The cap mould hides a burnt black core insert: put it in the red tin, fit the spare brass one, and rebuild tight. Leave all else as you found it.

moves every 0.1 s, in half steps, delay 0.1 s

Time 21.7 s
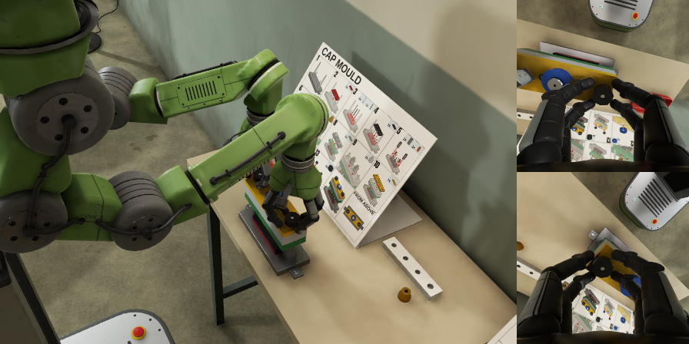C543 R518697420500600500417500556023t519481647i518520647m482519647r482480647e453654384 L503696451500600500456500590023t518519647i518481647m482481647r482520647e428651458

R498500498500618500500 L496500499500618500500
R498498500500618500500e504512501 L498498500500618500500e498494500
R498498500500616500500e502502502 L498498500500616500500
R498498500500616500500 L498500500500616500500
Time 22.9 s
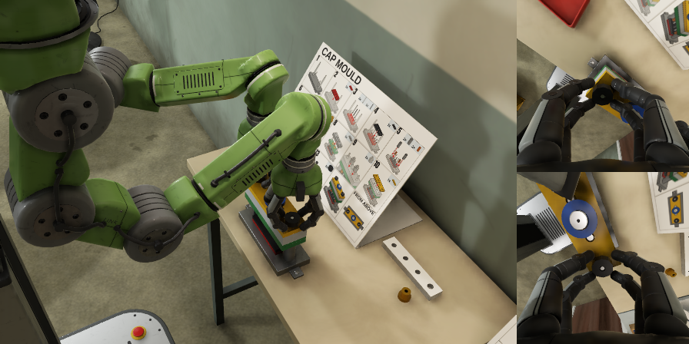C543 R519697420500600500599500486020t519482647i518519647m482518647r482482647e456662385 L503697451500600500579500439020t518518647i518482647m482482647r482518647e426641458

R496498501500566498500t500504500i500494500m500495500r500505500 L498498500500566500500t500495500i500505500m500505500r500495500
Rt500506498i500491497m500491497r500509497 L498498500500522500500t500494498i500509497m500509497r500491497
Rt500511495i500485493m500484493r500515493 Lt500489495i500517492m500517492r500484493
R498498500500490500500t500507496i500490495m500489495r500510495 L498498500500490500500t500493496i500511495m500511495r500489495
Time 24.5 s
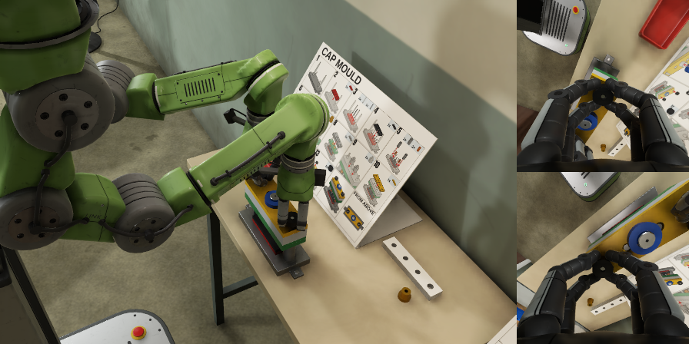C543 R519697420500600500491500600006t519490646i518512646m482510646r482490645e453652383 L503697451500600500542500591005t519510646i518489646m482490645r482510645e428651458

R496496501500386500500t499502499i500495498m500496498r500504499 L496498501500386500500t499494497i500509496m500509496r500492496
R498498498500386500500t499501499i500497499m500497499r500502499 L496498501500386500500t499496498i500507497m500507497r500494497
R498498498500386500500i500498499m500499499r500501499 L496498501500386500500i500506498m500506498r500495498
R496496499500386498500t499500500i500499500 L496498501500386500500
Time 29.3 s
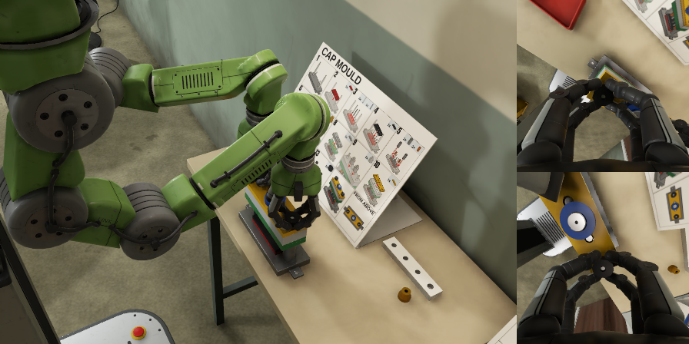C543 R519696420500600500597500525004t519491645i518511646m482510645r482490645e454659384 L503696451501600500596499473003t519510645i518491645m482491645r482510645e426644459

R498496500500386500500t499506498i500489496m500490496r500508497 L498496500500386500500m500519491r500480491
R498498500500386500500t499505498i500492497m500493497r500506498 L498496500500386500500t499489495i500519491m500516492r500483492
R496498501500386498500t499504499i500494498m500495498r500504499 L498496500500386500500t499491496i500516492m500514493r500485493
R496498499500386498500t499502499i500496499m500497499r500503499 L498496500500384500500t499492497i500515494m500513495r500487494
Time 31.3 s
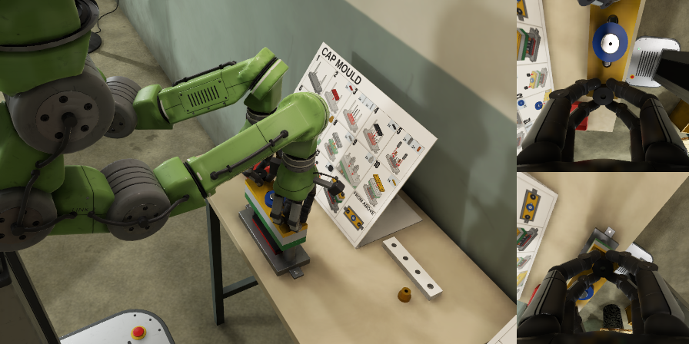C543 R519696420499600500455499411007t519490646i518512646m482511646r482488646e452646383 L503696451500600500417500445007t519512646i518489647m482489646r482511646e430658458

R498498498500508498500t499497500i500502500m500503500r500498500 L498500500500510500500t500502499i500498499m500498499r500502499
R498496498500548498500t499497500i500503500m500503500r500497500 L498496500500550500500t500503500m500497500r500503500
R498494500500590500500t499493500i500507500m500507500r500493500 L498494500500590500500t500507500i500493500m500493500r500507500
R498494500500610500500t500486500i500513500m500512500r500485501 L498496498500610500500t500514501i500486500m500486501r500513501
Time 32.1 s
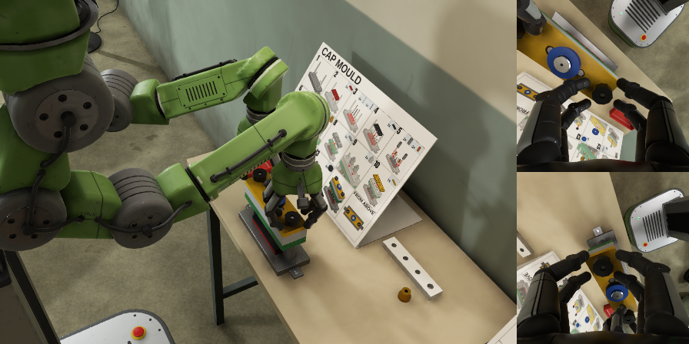C543 R519695420500600500401500512037t518473646i518526646m482525646r482473646e453652384 L503695451500600500420500560037t519527646i518473646m482473646r482526646e429653458

R498498500500614500500 L498498500500614500500
R498498500500616500500 L498498500500616500500
R498498500500614500500 L498500500500614500500
R498500500500612500500 L498498498500612500500
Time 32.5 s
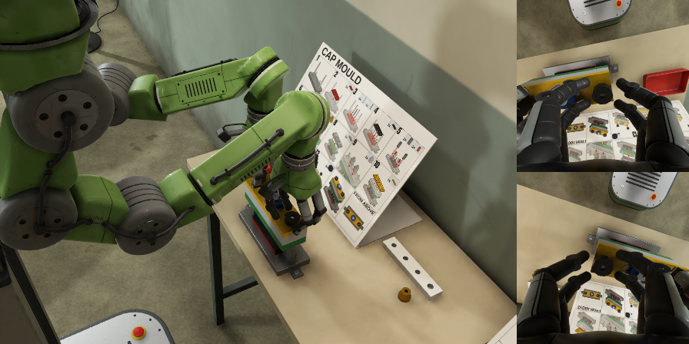C543 R519695420500600500445500584038t518473646i518527646m482526646r482473646e454657384 L503695451500600500495500600037t519526646i518473646m482473646r482526646e428650458

R498500500500614500500 L496498499500614500500
R496498501500614500500 L496498501500616500500
R498498500500614500500 L498498500500614498500
R498498500500614500500 L498498500500612498500
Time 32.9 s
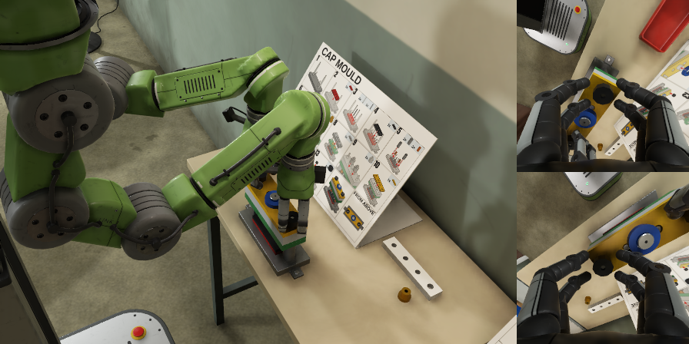C543 R519695420500600500529500596038t518473646i518527646m482526646r482473646e456661385 L503695451500600500573500568037t519526646i518473646m482473646r482526646e427647458

R498498500500614500500 L498498500500614500500
R495498505500614500500 L497498507500614500500
R494498510500614500500 L500498510500614500500
R497498513500614500500 L506498511500614498500
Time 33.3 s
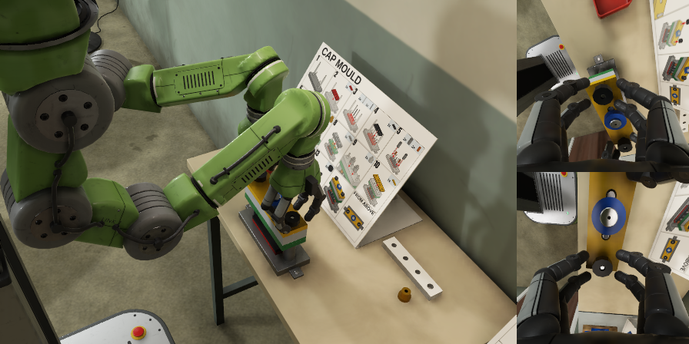C543 R518695421500600500592500539038t518473646i518527646m482526646r482473646e456660385 L503695452500600500599500488037t519526646i518473646m482473646r482526646e427643459

R503498514500614500500 L510498510500614498500
R511498512502614498500 L513498505500614500500
R514498509502606498500 L514498499500608500500
R509498504500566500500 L510498498500566498500
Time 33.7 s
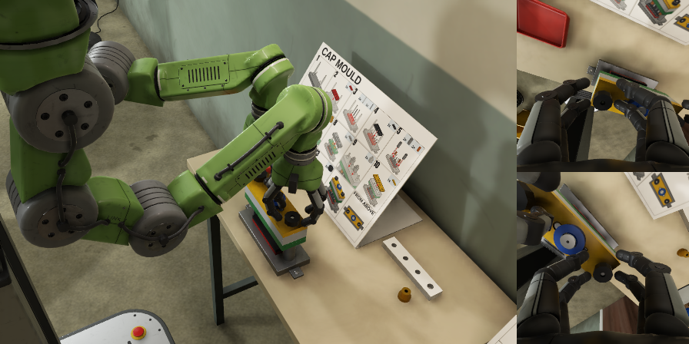C543 R521695423500600500590500457038t518473646i518527646m482526646r482473646e458661387 L506695453500600500556500417037t519526646i518473646m482473646r482526646e429638459

R500498500500522500500 L502498500500522498500
hold
Re498482498 Le500478500
R496498501500500500500
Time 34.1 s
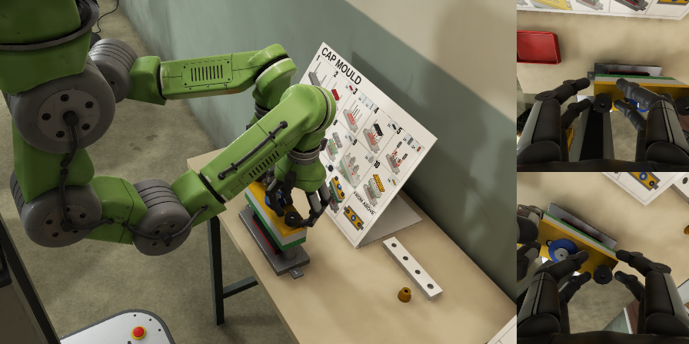C543 R521695423500600500585500448038t518473646i518527646m482526646r482473646e459660387 L507695453500600500548500412037t519526646i518473646m482473646r482526646e429636459

hold
hold
hold
hold
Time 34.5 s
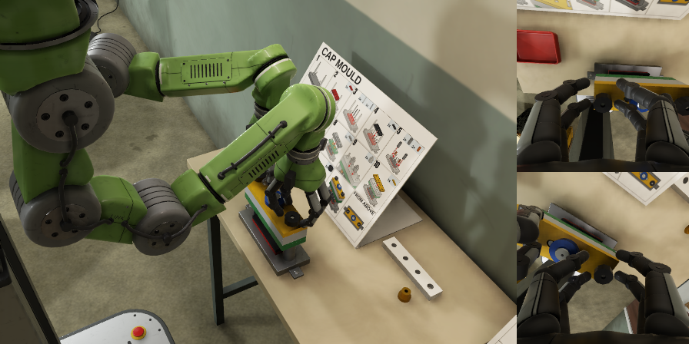C543 R521695423500600500585500448038t518473646i518527646m482526646r482473646e459660387 L507695453500600500548499412037t519526646i518473646m482473646r482526646e429635459

R498500500
Rt500502500i500498500m500498500r500502500 L498500500t500498500i500502500m500502500r500497500
Rt500504500i500496500m500496500r500504500 L498500500t500496500i500504500m500504500r500495500
Lm500504500
Rt500504500i500496500m500496500r500504500 Lt500496500i500504500m500504500r500495500
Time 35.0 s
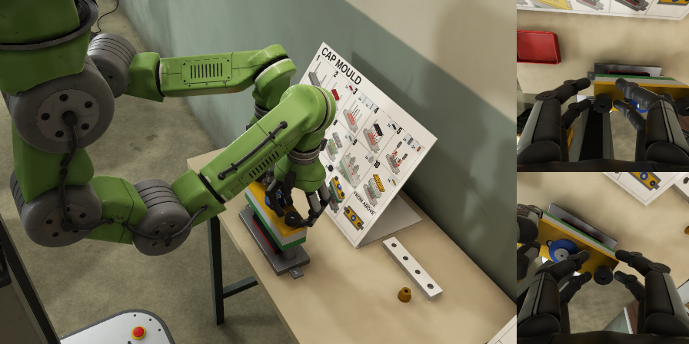C543 R521695423500600500585500448032t518476646i518524646m482524646r482476646e459660387 L507695453500600500548499412032t519524646i518476646m482476646r482523647e429635459

Rt500504500i500496500m500496500r500504500 Lt500496500i500504500m500504500r500501500
R498498500t500504500i500496500m500501500 Lt500496500i500504500m500504500r500501500
Rt500504500i500496500r500499500 Lt499496500i500504500m500499500
Rt500504500i500496500m500501500 Lt499496501i500504501m500499500
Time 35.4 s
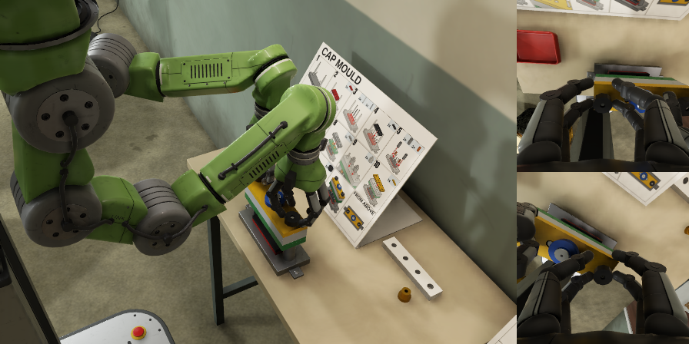C543 R521695423500600500585500448023t518481646i518520646m482523646r482478646e459660387 L507695453500600500548499412022t519519646i518480646m482478647r482523647e429635459

Rt500504500i500496500 Lt500496501i500504501
Rt500504500i500496500 Lt500495500i500505500r500499500
Rt500504500i500496500 Lt500494500i500506500
Rt500504500i500496500 Lt500494500i500506500
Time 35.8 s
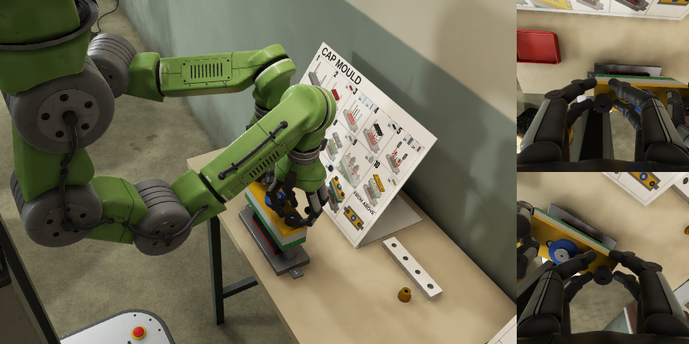C543 R521695423500600500585500448013t518486646i518515646m482523646r482476646e459660387 L507695453500600500548499412012t518513647i518485647m482477647r482523647e429635459

Rt500504500i500496500 Lt500495500i500506500
Rt500504500i500496500 Lt500494500i500506500
Rt500504500i500496500 Li500506500
Rt500504500i500496500 Lt500498499i500504498m500504499r500495499
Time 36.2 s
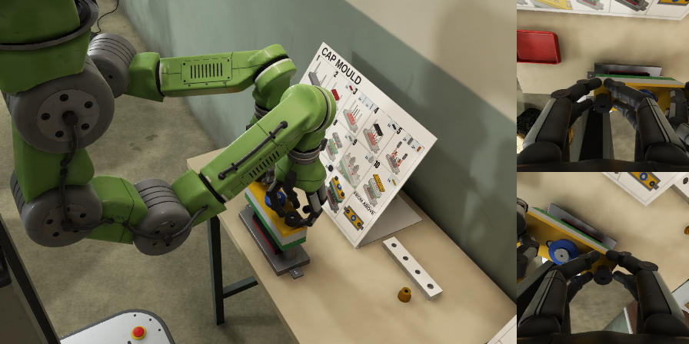C543 R521695423500600500585500448004t518491646i518511646m482523646r482476646e459660387 L507695453500600500548499412000t518506647i518492647m482477647r482523647e429635459

Rt500504500i500496500 Lt500495496i500509495m500510497r500489497
Ri500496500 Lt500498498i500504497m500505499r500494498
Rt500501500i500498499m500497500r500502500
Rt500505498i500492496m500491498r500509498 Lm500504499
Rt500502500i500496500m500496500r500504500
Rt500502499i500497499m500498499r500502499
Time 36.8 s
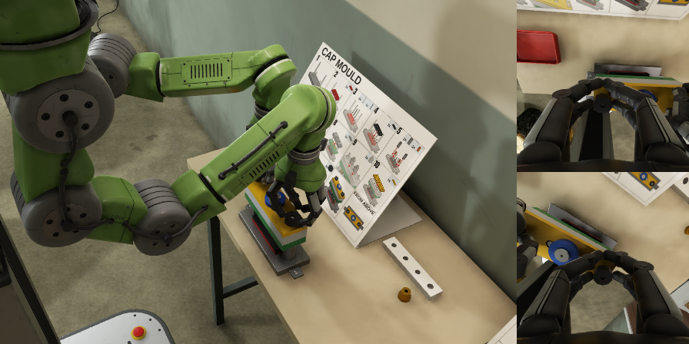C543 R521695423500600500585500448000t518494647i518507647m482522647r482478647e459660387 L507695453500600500548499412000t518506646i518493646m482478646r482522646e429635459

Rt500503499i500495498m500496499r500504499
Rt500503498
hold
hold
hold
hold
hold
Ri500496498
hold
hold
hold
hold
Rt500502499
Ri500496498
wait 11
Ri500497499
hold
hold
R496498501500492500500 L496498501500492500500
R490498502500452500500 L493498506500452500500
R484498503500408500500 L488498511500408500500
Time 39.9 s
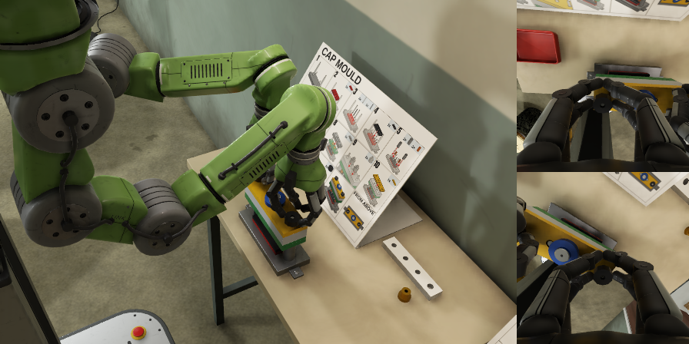C543 R521695424500600500589500455000t518494646i518507646m482522646r482478646e458660387 L507695453500600500555500416000t518506646i518493646m482478646r482522646e429636459

R480498502500390500500 L484498510500390500500
R479498498500386500500 L481498508500386502500
R481498496500386500500 L480498504500386502500
R482500492500384500500 L480498500500386500500
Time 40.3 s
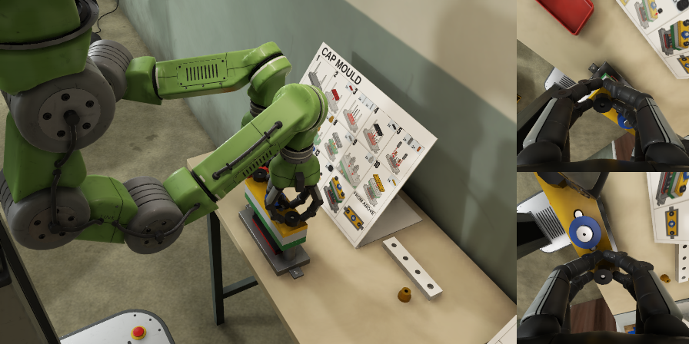C543 R517695424500600500594500535000t518494646i518507646m482522647r482478646e454657385 L504695455500600500599500484000t518506646i518493646m482478646r482522646e426641460

R485500489500386500500 L481500496500386500500
R489498486500386500500 L482498492500386500500
R490498484500386500500 L483498489500386500500
R494498483500386500500e492492493 L487500486500386500500e495512497
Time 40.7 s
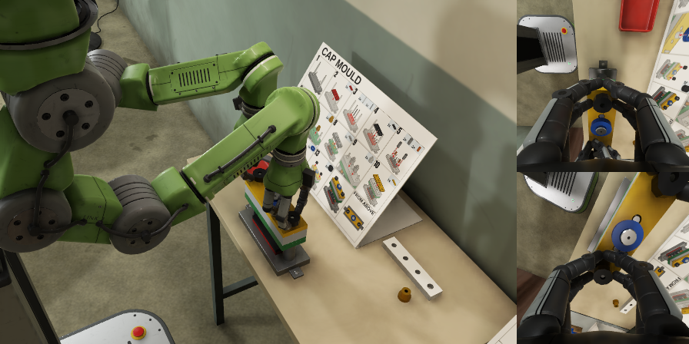C543 R514695421500600500533500594000t518494646i518507646m482522647r482478646e450653382 L500695454500600500576500565000t518506646i518493646m482478646r482522646e423646460

R498500482500386500500 L490498484500386502500
R502500483500386500500 L494498483498386500500
R507498484498386500500 L499498484500386500500
R509498486498386500500 L501498484500386500500
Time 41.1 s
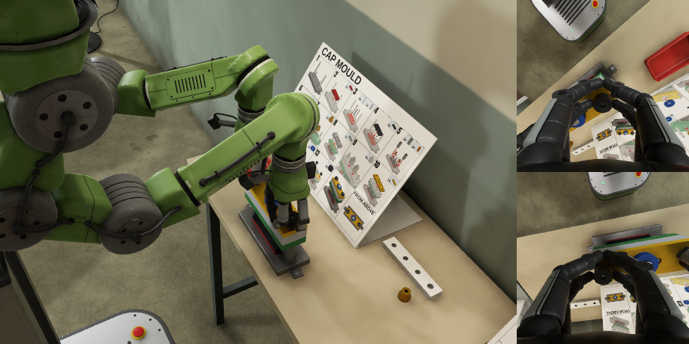C543 R515695417500600501449499586000t518494646i518507646m482522647r482478646e449650381 L498695451500600500499500600000t518506646i518493646m482478646r482522646e424650458

R512498489500386500500 L505500485500386500500
R513498493500386498500 L507500486500384500500
R514500497500386498500e509492504 L510498488500384500500
R516498499500386500500e513496505 L512498491500386498500e516510497
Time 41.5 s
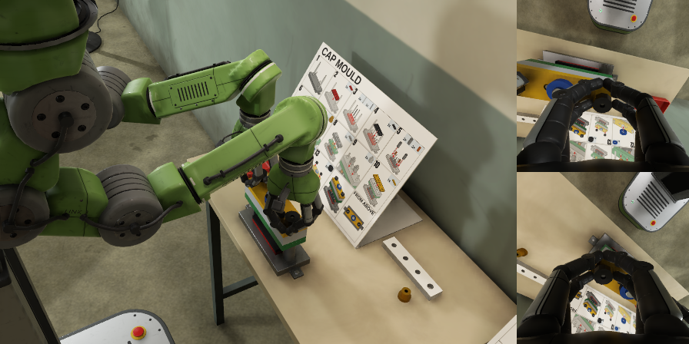C543 R518695415500600500401500517000t518494646i518507646m482522647r482478646e451647382 L500695447500600500423499563000t518506646i518493646m482478646r482522646e427654457

R515498503500384500500 L513498495500386498500
R514498507500386498500e514496507 L514498499500386500500e510502498
R510496510500386498500 L515498503500386500500
R509494512500394500500i500496498 L513496505500394498500
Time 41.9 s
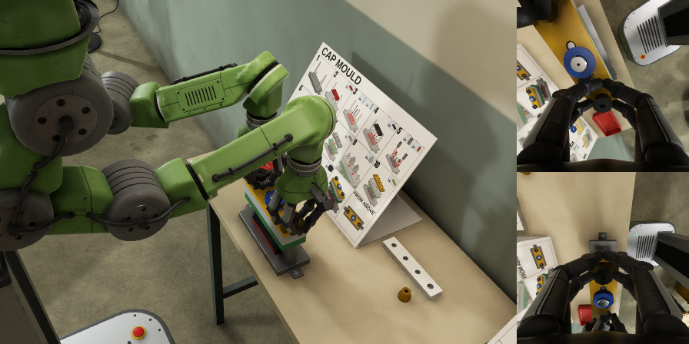C543 R522695416500600500424500435000t518494646i518507646m482522647r482478646e454645383 L503695446499600500402500482000t518506646i518493646m482478646r482522646e431655456

R504496509500434500500 L507496505500434498500
hold
hold
R498498500500500500500 L496498501500500500500
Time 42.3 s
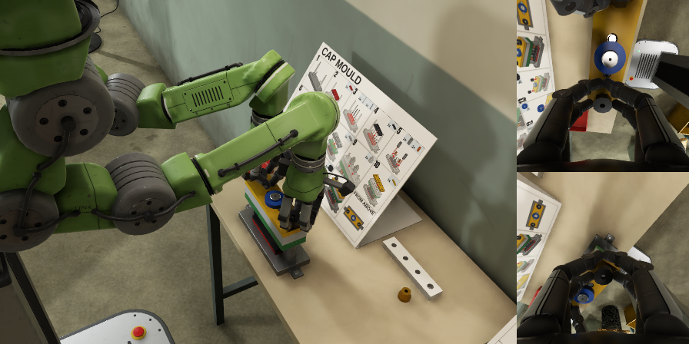C543 R523695418500600500456499410000t518494646i518507646m482522647r482478646e455643384 L505695447500600500417500445000t518506646i518493646m482478646r482522646e432656457

hold
L498498500
hold
hold
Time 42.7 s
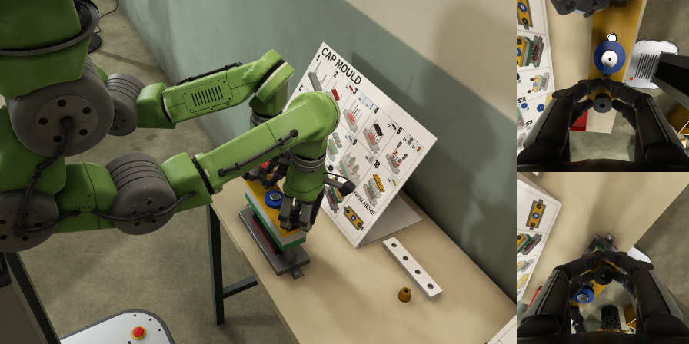C543 R523695418499600499456499410000t518494646i518507646m482522647r482478646e455643384 L505694447500600500417500444000t518506646i518493646m482478646r482522646e432655457

hold
R498496500i500497499
hold
hold
hold
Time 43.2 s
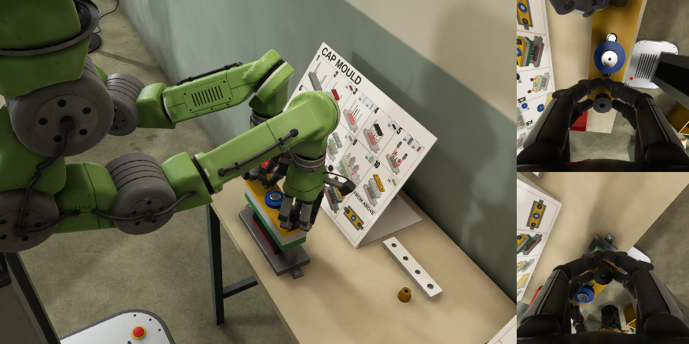C543 R523694418499600499456499410000t518494646i518507646m482522647r482478646e455643384 L505694447500600500417500445000t518506646i518493646m482478646r482522646e432655457

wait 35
Ri500496499
Ri500496498
hold
hold
hold
hold
hold
hold
hold
hold
hold
hold
hold
hold
hold
hold
hold
hold
hold
hold
hold
hold
hold
hold
hold
hold
Ri500497499
hold
hold
hold
hold
hold
hold
hold
hold
hold
hold
hold
hold
hold
hold
hold
hold
hold
hold
hold
hold
hold
hold
hold
hold
hold
hold
R498490500 L498490500
R498482500 L498482500
